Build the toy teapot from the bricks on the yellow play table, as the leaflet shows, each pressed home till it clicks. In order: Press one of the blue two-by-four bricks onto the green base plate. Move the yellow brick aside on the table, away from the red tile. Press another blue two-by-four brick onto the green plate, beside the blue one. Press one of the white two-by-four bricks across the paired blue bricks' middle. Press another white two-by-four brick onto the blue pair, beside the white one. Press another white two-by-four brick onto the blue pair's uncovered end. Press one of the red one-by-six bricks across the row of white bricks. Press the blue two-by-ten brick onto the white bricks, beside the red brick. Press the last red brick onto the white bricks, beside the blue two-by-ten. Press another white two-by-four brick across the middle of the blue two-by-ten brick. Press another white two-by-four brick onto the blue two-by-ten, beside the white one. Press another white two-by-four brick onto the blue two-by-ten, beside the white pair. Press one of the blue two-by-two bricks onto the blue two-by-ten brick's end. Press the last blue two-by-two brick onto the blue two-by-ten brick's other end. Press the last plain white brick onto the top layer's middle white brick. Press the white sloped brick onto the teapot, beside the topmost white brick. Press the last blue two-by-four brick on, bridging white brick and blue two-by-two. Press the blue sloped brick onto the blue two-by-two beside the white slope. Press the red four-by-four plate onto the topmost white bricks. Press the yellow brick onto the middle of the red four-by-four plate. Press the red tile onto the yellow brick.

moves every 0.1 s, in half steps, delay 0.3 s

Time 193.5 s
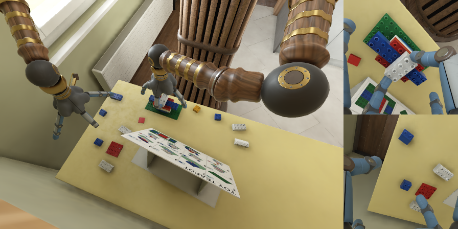C563 R401668331500600500574499432105t500437679i646500657m500563679r354500658e372549420 L487678360500600500536500593056t500537678i615500677m500462678r384500677e560569296

L507500504t500470485
L504500505
L499500504
L497500503
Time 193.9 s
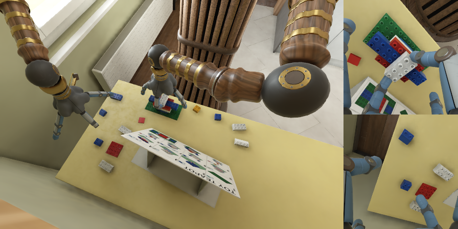C563 R401668331500600500574499432105t500437679i646500657m500563679r354500658e372549420 L488678360500600500536500593056t500537678i615500677m500461678r384500677e560569296

L498500499
L501502498
L504504499
L504510501
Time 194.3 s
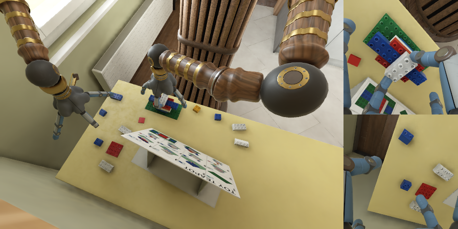C563 R401668331500600500574499432105t500437679i646500657m500563679r354500658e372549420 L487678360500600500536500593056t500538678i615500677m500462678r384500677e559570296

L504518501
L504522501
L504524501t500468483m500541476
hold
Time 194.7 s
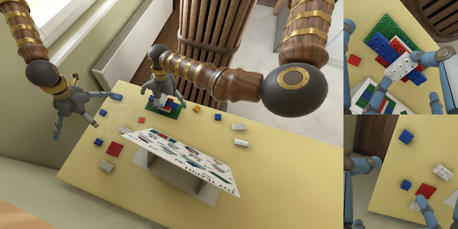C563 R401668331500600500574499432105t500437679i646500657m500563679r354500658e372549420 L487679360500600500536500593056t500538678i615500677m500462678r384500677e560570296

L506520498
L504514499500500500500
L504504499e496498501
L504500499
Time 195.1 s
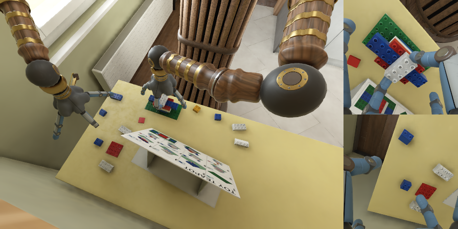C563 R401668331500600500574499432105t500437679i646500657m500563679r354500658e373549419 L487680360500600500536500593056t500537678i615500677m500461677r384500677e560571296

hold
hold
hold
hold
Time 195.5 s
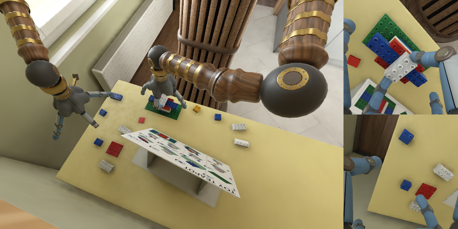C563 R401669331501600500574499432105t500437679i646500657m500563679r354500658e373549419 L487679360500600500536500593056t500537678i615500677m500461677r384500677e560570296

R514504498 L504500501t500484493m500523490
R526512497500498500500 L504498499t500501500m500501500
R543520492500494500500 Lm500499500
R559526488501492502500e512524459 L502498501t500501500m500499500
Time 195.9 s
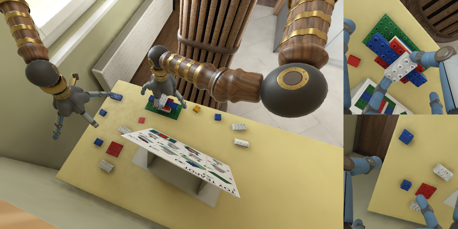C563 R401668331500600500573499432105t500437679i646500657m500563679r354500658e372549420 L487679360500600500536500593056t500537678i615500677m500461677r384500677e560570296

R573534488501490502500e515526450 L502498501t500501500m500499500
R581540486500488500500e520534445 L502494501t500502500m500498500
R583540483500488500500e522540446 L502474501t500510500i513500494m500491500r488500493
R581540486500488500500e525542447 L508454500500502500500t500516500i517500491m500483500r483500491
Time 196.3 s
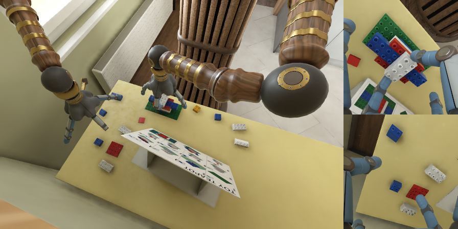C563 R411674329500600500577500436105t500437679i646500657m500563679r354500658e374552414 L487679360500600500536500593061t500539678i615500677m500458678r384500677e560570296

R573536488498488501500e525536449 L533450491500508500500t500519500i517500490m500481500r483500490
R565530488498490501500e525530454 L562460483500518500500t500514500i516500489r484500489
R549520490500494500500 L584482475500528500500i514500490m500493500r486500489
R532514495 L598502471500534500500i511500492r489500491e579466478
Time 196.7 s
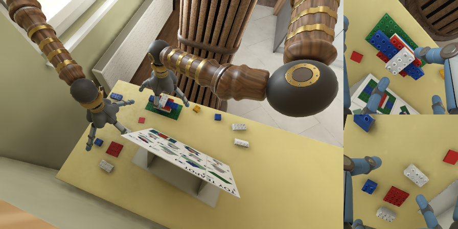C563 R429684326500600500582500443105t500437679i646500657m500563679r354500658e379560402 L489672359500600500537500593084t500552679i628500671m500448678r372500671e561566295

R516506500 L600514470502534499500i506500495r493500495e582466481
L598518471499534498500r496500497e579466484
L598520471499536498500i501500499e574466490
L598522471499536498500i503500497e578466491
